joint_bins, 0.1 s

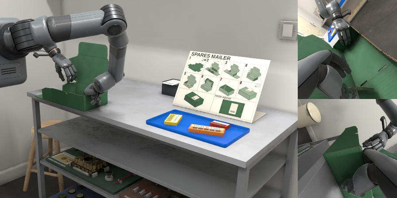R joints 94 64 -127 105 -117 -21 162, 510 -85 830, 59 24 -77, -12 97 21, 4, tips 15 35 123, 24 55 124, 6 57 124, -14 59 121. L joints 32 68 -35 120 89 -59 -45, 528 163 901, 23 0 -97, -6 100 -1, 35, tips 17 -21 123, 26 -72 124, 6 -73 125, -15 -73 121. Torso joints 621. Base. Camera -569 -1278 1307, 75 60 -28, 63 -78 2

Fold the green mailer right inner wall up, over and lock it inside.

128 128 128 128 128 128 128 0 128 128 128 128 128 128 128 128 128 128 128 128 127 125 125 124 125 130 125 74 128 127 128 128 130 128 128 130 128 128 130 128 128 128 128 128
